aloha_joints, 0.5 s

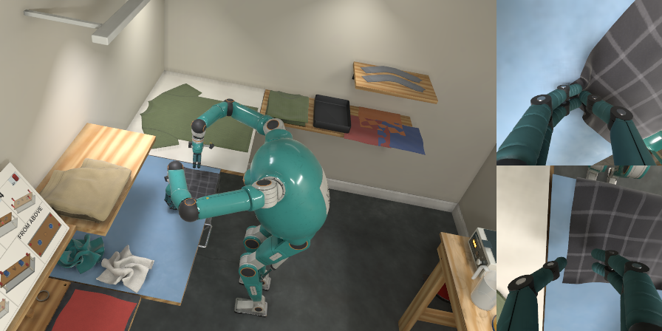R joints 92 59 -57 114 88 -98 -29, 452 -140 874, -1 0 -100, -23 97 0, 36, tips 0 -27 145, 12 26 146, -12 26 146. L joints 100 58 -76 104 -93 83 -67, 495 134 818, 0 0 -100, -72 -70 0, 0, tips 0 9 146, 12 -4 147, -12 -3 146. Torso joints 401. Base. Camera 124 1560 2351, 3 -77 -64, -98 -14 13
[1.741, 1.004, -1.319, 1.818, -1.630, 1.449, -1.164, 0.00, 0.000, 0.009, 0.146, 0.012, -0.004, 0.147, -0.012, -0.003, 0.146, 1.611, 1.031, -0.994, 1.995, 1.530, -1.707, -0.498, 0.29, 0.000, -0.027, 0.145, 0.012, 0.026, 0.146, -0.012, 0.026, 0.146, 0.401, 0.000, 0.000, 0.000]

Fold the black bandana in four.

[1.735, 1.001, -1.324, 1.815, -1.636, 1.445, -1.164, 0.00, 0.000, -0.016, 0.131, 0.012, 0.015, 0.136, -0.012, 0.013, 0.137, 1.624, 0.984, -1.047, 1.822, 1.481, -1.664, -0.978, 0.29, 0.000, -0.027, 0.145, 0.012, 0.026, 0.146, -0.012, 0.026, 0.146, 0.402, 0.000, 0.000, 0.000]
